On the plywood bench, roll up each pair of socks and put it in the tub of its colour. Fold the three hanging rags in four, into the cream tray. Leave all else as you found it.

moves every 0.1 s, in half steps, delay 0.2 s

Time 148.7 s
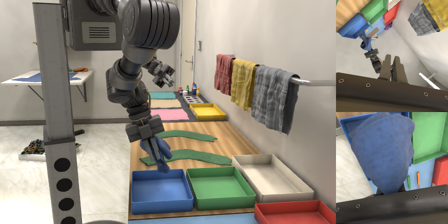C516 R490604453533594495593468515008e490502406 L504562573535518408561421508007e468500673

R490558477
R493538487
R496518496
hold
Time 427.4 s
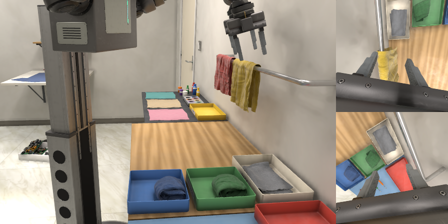C516 R570522484528596495595472483062e506443450 L577522527524595482405527516063e545442597

R498500498 L500500498500500500500
hold
R498500500
L500500502
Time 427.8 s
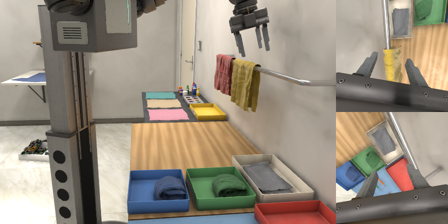C516 R571521485527596495594472482065e506443451 L579521527524595482405527517063e545442597

hold
hold
hold
hold
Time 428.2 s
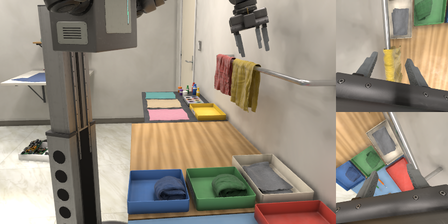C516 R571521485527596495594472482065e506443451 L579521528524595482405527517063e545442598

hold
B500500504
B500500517
B500500535
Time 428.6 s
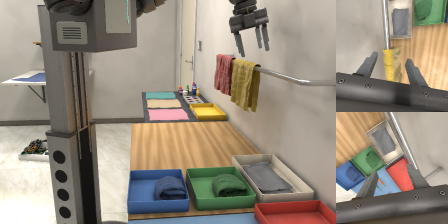C516 R571521485527596495594472482065e506443451 L579521528524595482405527517063e545442598

R501500506 L501500506 B500500552
L501500512 B500500562
R501498512 B500500567
B500500565
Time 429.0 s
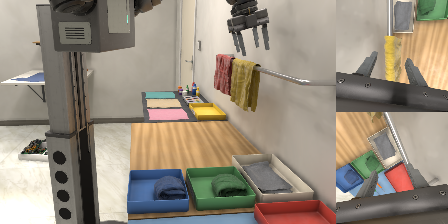C516 R577521501528596498596472493065e517443463 L580521544526595485404527507063e537442614

R498498500500498500500 B500500556
B500500541
R499500490 L499498490 B500500523
hold
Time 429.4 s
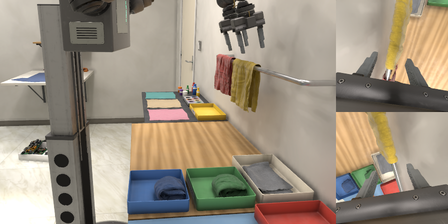C516 R581521529528596502596472509065e527443478 L577521572528595488404527491063e526442629

R501500490500502500500 L501500490
hold
hold
L500498504
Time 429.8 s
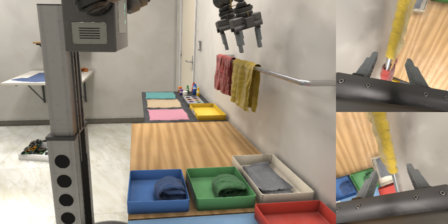C516 R581521534527596503595472513065e530443482 L576521576529595490405527487063e522442633

R498500504
hold
hold
hold
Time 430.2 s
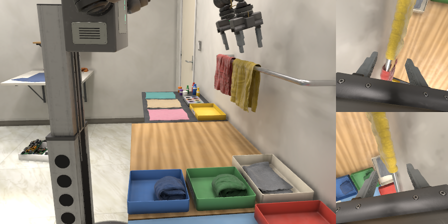C516 R581521534528596503595472512065e530443481 L576521577529595490405527487063e522442633

R502512496 L504512498
R504524496 L506526499
R511542495 L510544499
R515554493 L516554500500502500500
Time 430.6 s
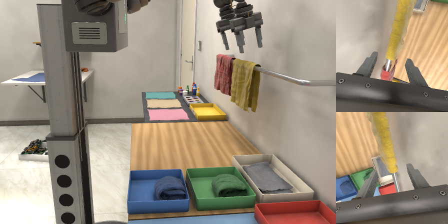C516 R581522534528596503595472512065e530443481 L576521576529595490405527487063e522442633

R517564490 L520562500
R517562490 L518562498
R513550491 L515550495
R507536495 L508538497
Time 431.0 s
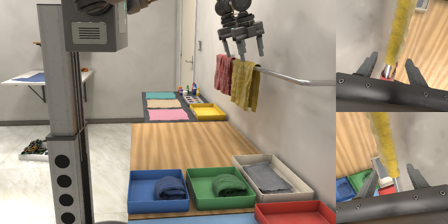C516 R584533532527596503595472512065e532452481 L579533576528595490404527488063e526451631

R502520496500502500500 L504520498
hold
hold
R498500500500500500475 L500500502500500500476
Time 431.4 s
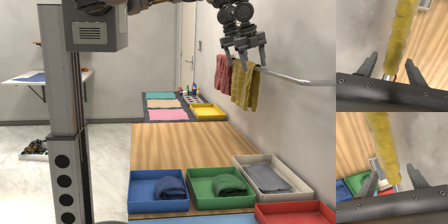C516 R586539531527596503595473512065e533455481 L581539576528595490405527488063e527455630

hold
R500500500 L500500500
hold
hold
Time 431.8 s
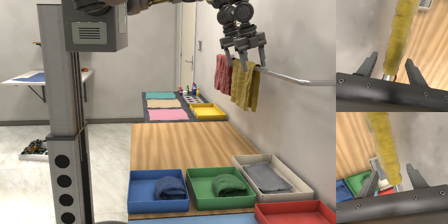C516 R585539531527596503595473512056e533455481 L581539576529595490405527488060e527455630

hold
R500500500500500500487 L498498500500500500487
hold
L500500500
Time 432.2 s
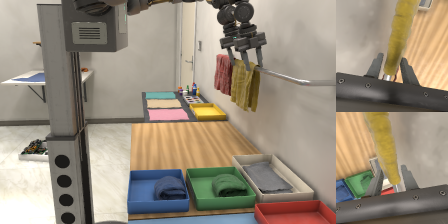C516 R585539531527596503595473512040e533455481 L581539576528595490405527488039e527455630

hold
R498498500500500500490 L500500500500500500490
hold
hold
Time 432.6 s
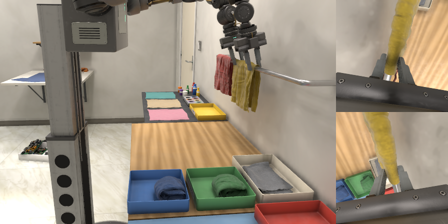C516 R586539531527596503595473511027e533455481 L581539576528595490405527488026e527455630

hold
hold
hold
hold
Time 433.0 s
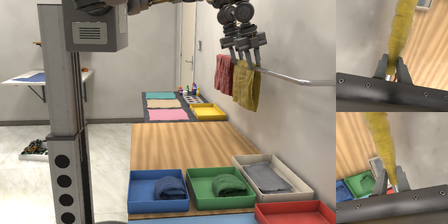C516 R586539531528596503595472511021e533455481 L581539576528595490404527488020e527455630

hold
hold
hold
L498500500
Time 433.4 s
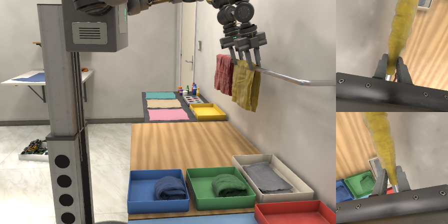C516 R586539531528596503595472511021e533455481 L581539576528595490404527488020e527455630

hold
hold
hold
hold
L496500500
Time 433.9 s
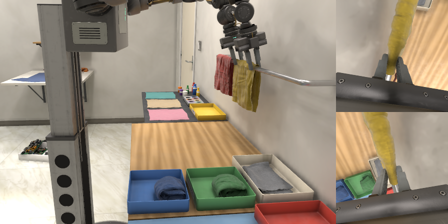C516 R586539531528596503595472511021e533455481 L581539576528595490404527488020e527455630

R496498502 L496498502
R496496502500498502500 L494496503500500498500
R494494501 L494494503
R494490501 L494490503
R492488501 L492488503
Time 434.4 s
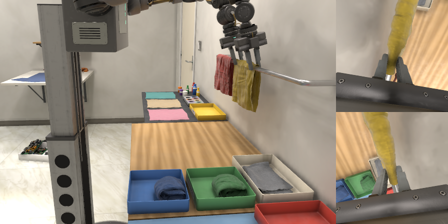C516 R586539531527596503596473512021e533455481 L581539576529595490405528488020e527455631

R492488501500500500505 L492486501
R492488499 L492488501
R494490499500500500492 L492488499500500500504
R494492499 L492490499
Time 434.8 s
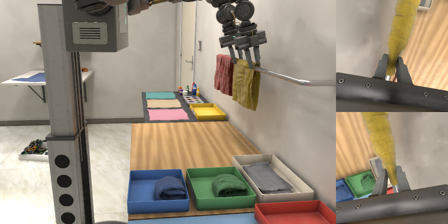C516 R585537532527596503596473512019e533454481 L581537577530595490405528488020e526453632

R496498500500500500496 L494492499500500502490
R498496500 L496498500
R500496498500500500496 L498500500500500502497
R500496500 L498498500
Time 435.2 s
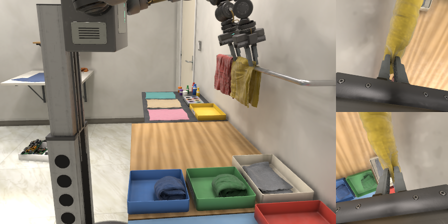C516 R584536532527596504595473512011e533453481 L579535577530595490405529488010e526452632

R498498500 L498500500e498492500
R498498500 L498498500
R498496500 L500496500
R498496500500500502495 L500496500
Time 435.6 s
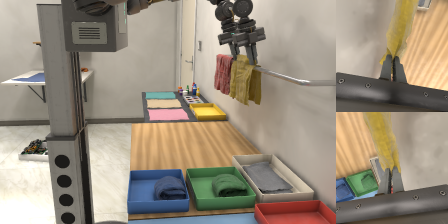C516 R584535531527596503595472512004e533452480 L579535577529595490405528488005e525451632

R500494500 L500494500
R500494500 L498494500500500500495
R498494500 L498494500
R496494500 L498494500
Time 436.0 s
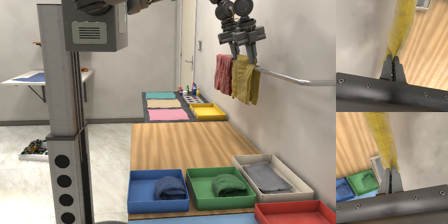C516 R584534531527596503596473512003e532452480 L579534577529595490405528488002e525450632

R496494500 L496492500
R496490500 L496490502
R496488500 L496488502
R496486500 L496488502
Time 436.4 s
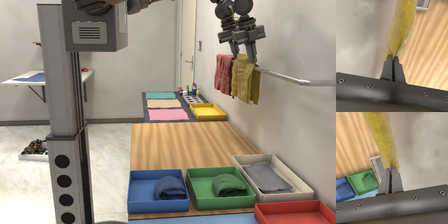C516 R584533531526596503596473512003e532451480 L579532577529595490405528488002e525449632

R496486500 L494486501
R496484500 L494486501
R496486498 L496486502
hold
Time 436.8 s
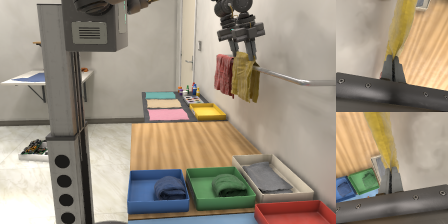C516 R583530531526596503596473512003e532449480 L578530577529595490405528488002e524448633

L500496500
R500500500
hold
hold
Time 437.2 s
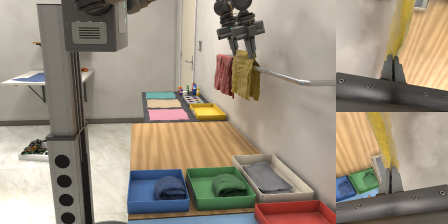C516 R583529531526596503596473512003e532449479 L578529577529595490405528488002e524447633

hold
hold
hold
hold
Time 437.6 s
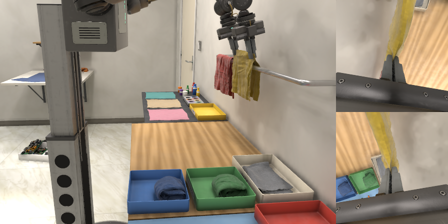C516 R583529531526596503596473512003e532449479 L578529577529595490405528488002e524447633

hold
hold
hold
hold
hold
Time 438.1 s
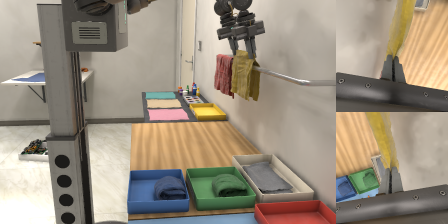C516 R583529531526596503596473512003e532449479 L578529577529595490405528488002e524447633

hold
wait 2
R496482500502502498500 L496482500500502500500
R492462499502504498500e488466495 L492462499502504502500
R484440498e478442496 L484440496
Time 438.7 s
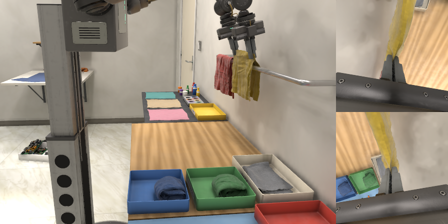C516 R583528531527596504596473512003e531448479 L578528577529595490405528488002e524447633

R474428496500502498500e474432496 L475430494504502500500
R467428493 L469428493
R463436492500502500500e475444486 L465436493504502500500
R457452492500504502500e473448487 L461452492
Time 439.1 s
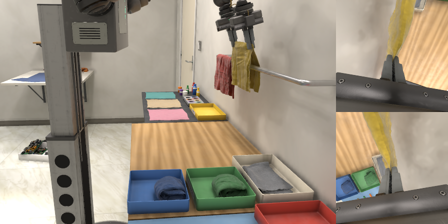C516 R579516531528596504595471510003e527437477 L574516577529595491404528491002e521439633

R453464491e473452483 L457464490504502502500e480464500
R439474486500504500500 L447472489504504500500e476454498
R429476485500506500500 L439476486504506500500e474450496
R419480482500508500500e472460473 L431480483504506500500e476460500
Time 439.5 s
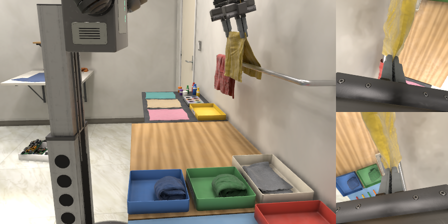C516 R570508529528596503596472508003e522428473 L566508575528596492404528493002e517431633

R415486482500510500500e470458481 L429486481504508502500e482474500
R419494482500510502500e474466481 L435494482504510500500e488484499
R423502483500512502500 L445504483502512500500e494488495
R426516479500514502500 L450518479502514500500
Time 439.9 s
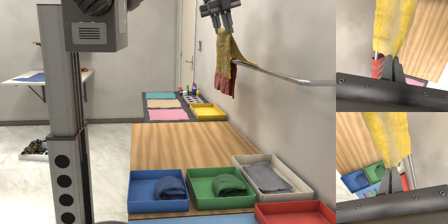C516 R554505525529596501596471502003e517421468 L553505572528596493404528498002e513425632

R424528477500518500500 L452528475502516500500
R424538473500520500500 L455536469502520500500
R428544473500522498500 L461542468502520498500
R438550476500522500500 L473548469502522498500
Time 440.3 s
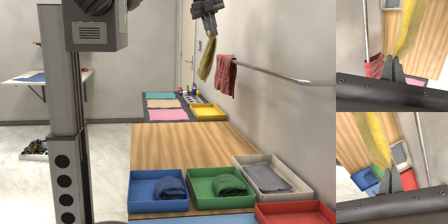C516 R539510521529596498595471492003e516420466 L543510567528596492404528508002e514425630

R452550479500522500500 L487550473502522498500
R468552483498522500500e513516527 L502554476502522498500
R481554484498522498500e509510535 L516554475502520498500
R485558485498522500500e508508541 L523558474502522498500
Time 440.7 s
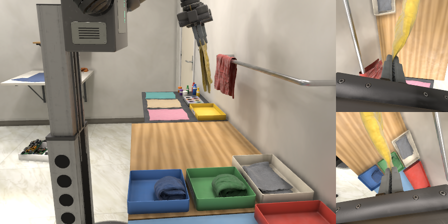C516 R529519517529595494593470478003e519422469 L540519562527596490407529523002e519431626

R487560487500522498500e514518540 L523560474502522496500e530556479
R487564487500524498500e525534537 L523564474502522496500
R489566487500522498500e529548535 L523566474502522496500
R493568487500520500500e529552531 L523566474500520498500
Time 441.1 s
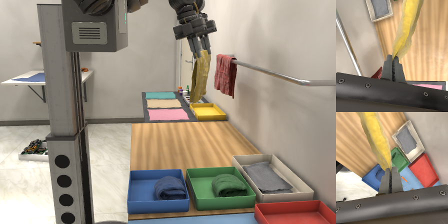C516 R527531514529595489588469465003e521426477 L544531557527595487412530536002e524441621

R495568487500520500500 L520568476500518498500
R497566492500518500500 L520566476500516498500
R499566492500516500500 L522566480500516498500
R501566492500514500500 L522564480500514500500
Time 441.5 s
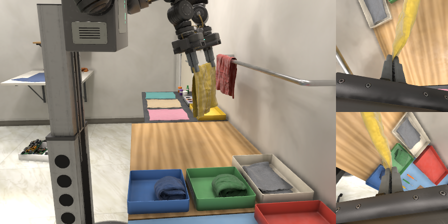C516 R526544512527595485583469453003e527437483 L548544552527595485417531547002e528452618

R505566490500514500500 L524566482500514500500
R511566493500512500500 L526566482500512500500
R513566493500510500500 L528566485500510500500
R513556495500508500500 L523554488498508500500e505538486
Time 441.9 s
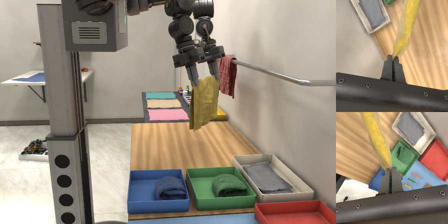C516 R527556510526595482578469446003e531449485 L553556548525595483422530554002e531462615

R508540497e511546495 L515540491498506500500e503526488
R504522498 L506520497e503516492
L502508498
R500500500500500498500
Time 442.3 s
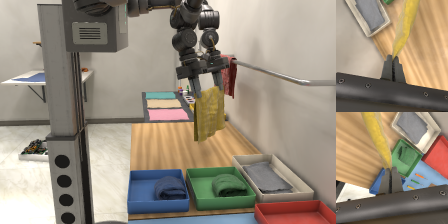C516 R529565509525595481576469443003e534458484 L556565546524595481424530557002e532468613

hold
hold
hold
hold
